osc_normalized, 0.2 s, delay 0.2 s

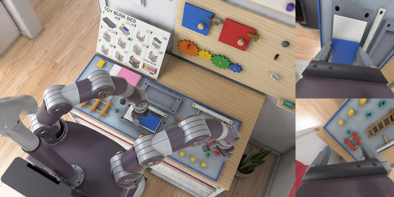R 366 -485 869, 0 0 -100, 50 87 0, 94. L 369 -71 789, 0 0 -100, 100 0 0, 77. Base. Camera -105 -379 2188, 38 21 -90, 47 -88 -1

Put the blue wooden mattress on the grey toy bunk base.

[0.000, 0.000, 0.000, 0.000, 0.000, 0.000, -1.00, 0.013, -0.003, -0.064, 0.000, 0.000, 0.000, -0.38, 0.000, 0.000, 0.000]
